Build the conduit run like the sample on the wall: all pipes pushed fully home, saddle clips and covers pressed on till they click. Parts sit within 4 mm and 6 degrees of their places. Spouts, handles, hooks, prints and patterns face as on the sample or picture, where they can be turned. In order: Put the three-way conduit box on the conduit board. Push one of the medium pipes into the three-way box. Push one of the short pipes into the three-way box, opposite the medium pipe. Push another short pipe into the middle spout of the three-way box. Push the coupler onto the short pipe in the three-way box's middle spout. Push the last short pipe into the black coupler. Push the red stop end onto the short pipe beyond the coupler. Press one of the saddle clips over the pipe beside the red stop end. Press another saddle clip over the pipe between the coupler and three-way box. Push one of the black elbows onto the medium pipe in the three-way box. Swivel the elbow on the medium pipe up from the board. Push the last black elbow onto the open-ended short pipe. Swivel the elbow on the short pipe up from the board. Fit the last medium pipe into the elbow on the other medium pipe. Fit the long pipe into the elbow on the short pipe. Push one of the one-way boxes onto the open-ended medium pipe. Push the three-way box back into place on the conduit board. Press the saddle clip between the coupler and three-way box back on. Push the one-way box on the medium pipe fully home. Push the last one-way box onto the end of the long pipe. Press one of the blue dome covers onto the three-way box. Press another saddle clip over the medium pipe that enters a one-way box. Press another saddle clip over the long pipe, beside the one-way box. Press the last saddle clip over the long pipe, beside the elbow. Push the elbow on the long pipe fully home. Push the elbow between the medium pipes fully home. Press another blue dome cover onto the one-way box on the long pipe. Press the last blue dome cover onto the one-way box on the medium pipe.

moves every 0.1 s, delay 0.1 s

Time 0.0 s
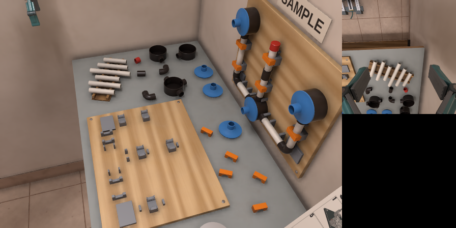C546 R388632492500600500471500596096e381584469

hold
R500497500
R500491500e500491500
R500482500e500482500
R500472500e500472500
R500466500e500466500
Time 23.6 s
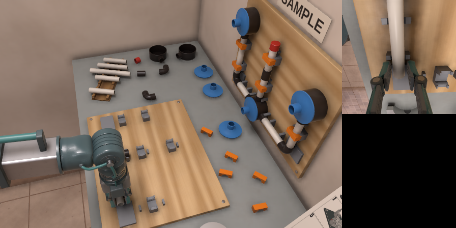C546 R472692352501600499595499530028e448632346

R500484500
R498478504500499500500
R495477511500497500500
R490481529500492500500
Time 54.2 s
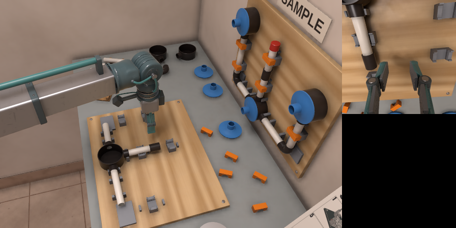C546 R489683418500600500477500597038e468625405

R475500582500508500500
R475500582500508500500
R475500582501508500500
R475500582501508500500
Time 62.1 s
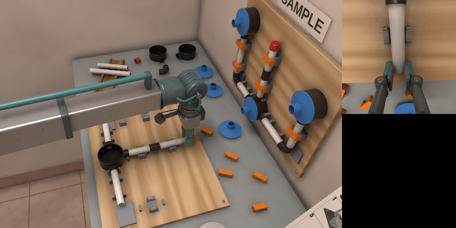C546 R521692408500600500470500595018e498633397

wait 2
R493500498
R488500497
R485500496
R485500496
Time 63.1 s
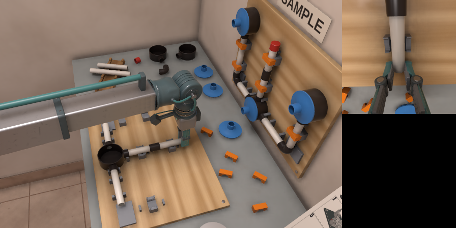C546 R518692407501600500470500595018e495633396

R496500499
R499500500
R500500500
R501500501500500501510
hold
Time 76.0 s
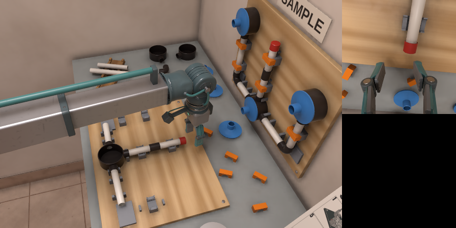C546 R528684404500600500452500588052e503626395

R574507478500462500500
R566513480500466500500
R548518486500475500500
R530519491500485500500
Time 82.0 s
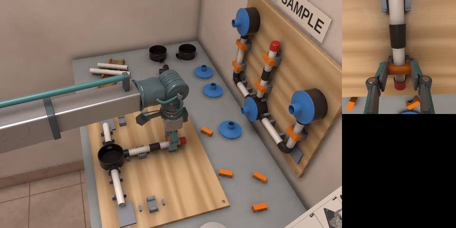C546 R507690404499600500471500596039e485631393

hold
R500501500
R500504499
R500503499
R500501499500500500513
hold
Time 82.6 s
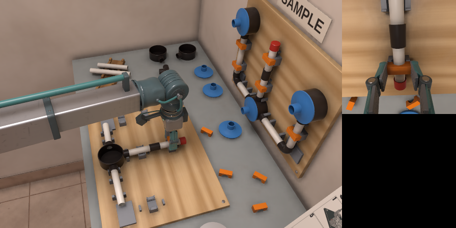C546 R507690404499600500471500596039e486631393

hold
hold
hold
hold
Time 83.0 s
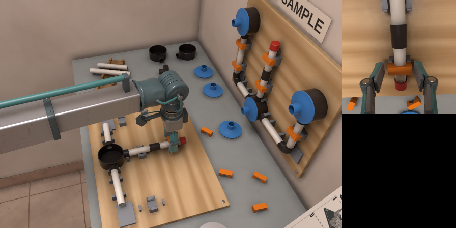C546 R507690404499600500471500596052e485631392

R500498501
R500492501
R501484500
R508480497500498499500
R518480492502495498500
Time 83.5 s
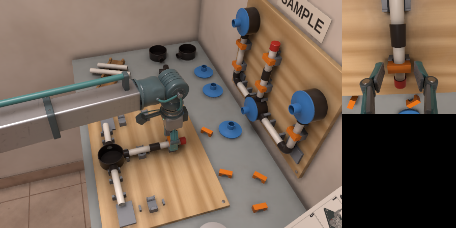C546 R507688404499600500471500596052e485630393

R537484484504489497500
R555488477506484495500
R570493470507480493500
R578497466508478492500
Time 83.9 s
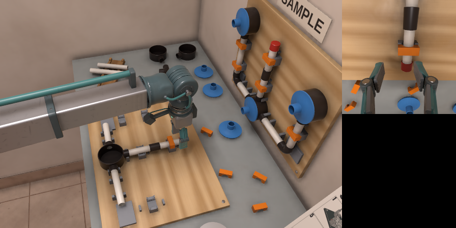C546 R517682400502600503462497593052e493625388

R582499464508477491500
R583500464507477490500
R583501464507477489500
R582504465507477488500
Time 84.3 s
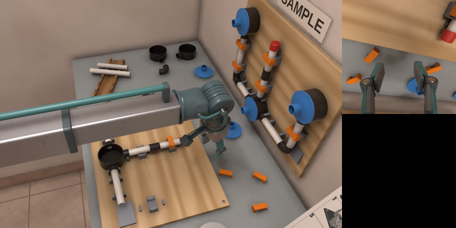C546 R542681390508599514440494580052e514624374

R577510467506479488500
R570517470505481489500
R551522478503486492500
R532522486502491495500
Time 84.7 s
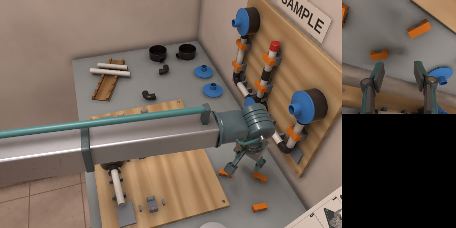C546 R568684380516596524422497563052e534628361

R514516493501496497500
hold
hold
R500501500
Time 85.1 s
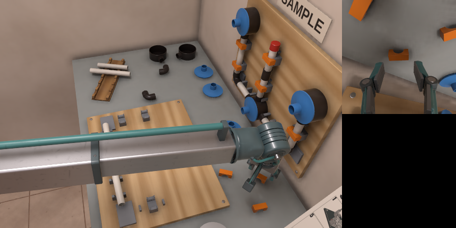C546 R576690376518595527417500556052e541634356

hold
hold
R500508501
R500515501500501500500
R500521500
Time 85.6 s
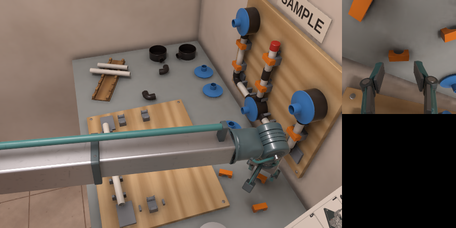C546 R576690376518595527418500557052e541635356

R500520500
R500514500
hold
hold
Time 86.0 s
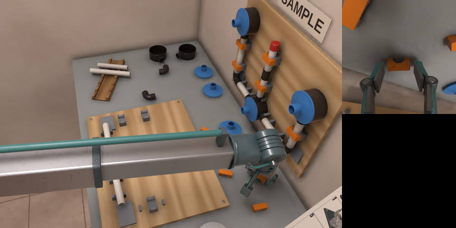C546 R576696376519595527418500557052e541640356

R500500500500500500476
R500500500
hold
hold
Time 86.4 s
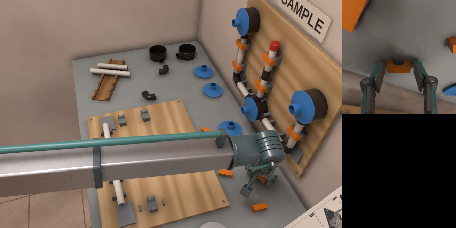C546 R576697376519595527418500557049e541641356

hold
hold
hold
hold
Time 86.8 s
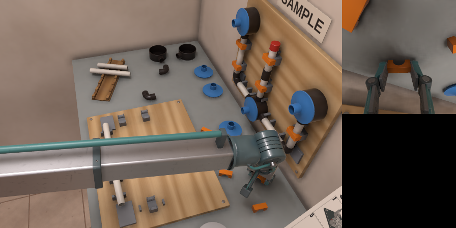C546 R576697376519595527418500557039e541641356

R500493500
R498484500
R489469502500502500500
R476459505499505501500
R457458510499509501500
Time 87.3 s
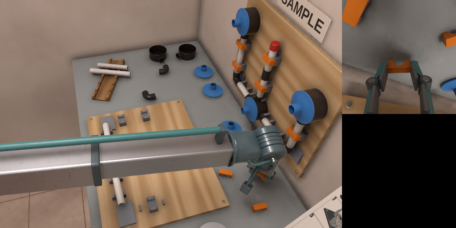C546 R574691376519595527419500558039e540637356

R440465515499512501500
R427479517499515501500
R422488518499516500500
R419495519500516500500
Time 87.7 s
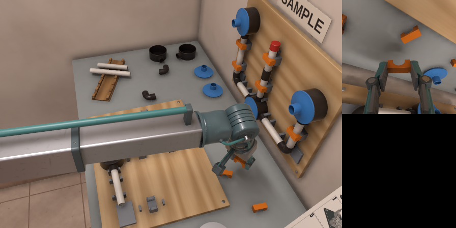C546 R556681381521595523427500568039e523626361

R419499519500516500500
R419500519500516501500
R419500519500517501500
R419500519500517500500
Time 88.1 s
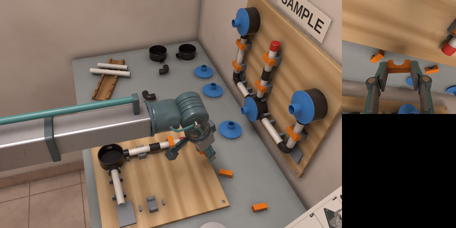C546 R530680386525595518441500580039e495625367

R419500519500517500500
R419501519500516499500
R420502518500516499500
R426505517501515499500
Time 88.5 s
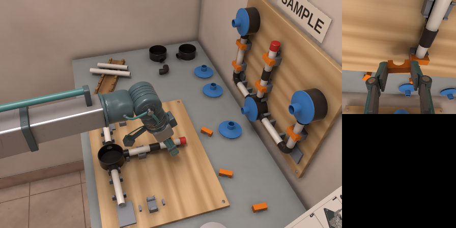C546 R504680392529595513457500590039e468625373

R437508515501513500500
R456511510501509500500
R475513506
R489510503
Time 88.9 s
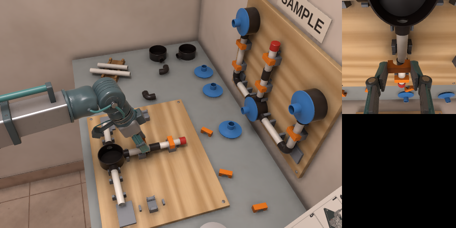C546 R484683396531594510469500595039e446627378

R496506501
R499502500
hold
hold
R501501500500501500500
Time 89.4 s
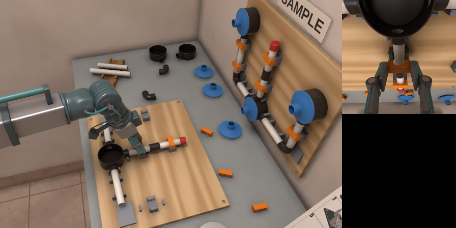C546 R482685396531595510470500595039e443629379

R501503501
R501506501
R501508501
R500509500500500499500
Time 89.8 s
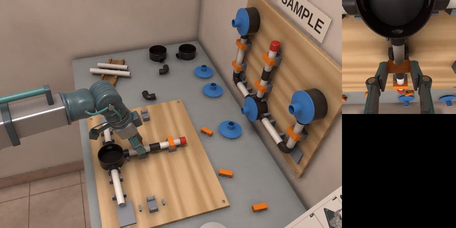C546 R483686396531595509471500596039e443630379

R500509500
R500510500
R501511500
R502511500
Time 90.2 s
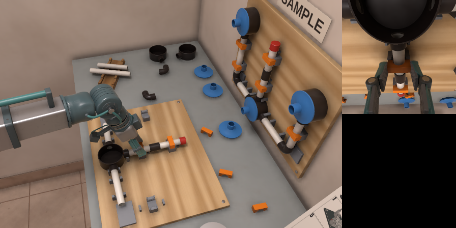C546 R483689396532594510471500596039e443632379

R502513500
hold
hold
hold
R502507500
